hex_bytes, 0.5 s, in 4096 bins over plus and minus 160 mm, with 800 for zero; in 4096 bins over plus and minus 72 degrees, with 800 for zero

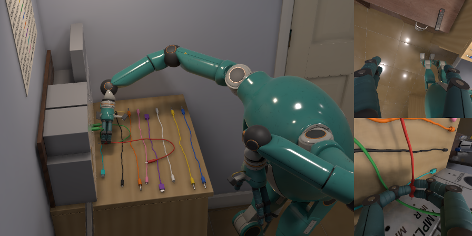R -303 1268 1594, -4 72 -70, 16 -68 -71, 3, tips 0 -12 129, 12 9 130, -12 8 131. L 202 1043 1037, 0 100 0, -42 0 91, 126, tips 0 75 145, 12 -74 147, -12 -74 147. Base. Camera 1305, -1 58 81, 100 1 0

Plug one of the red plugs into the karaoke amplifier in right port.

7888237F57E580A7AAFFF8007F780F8007FF811800800800800800800800800800000800800800800800800800800800800800800
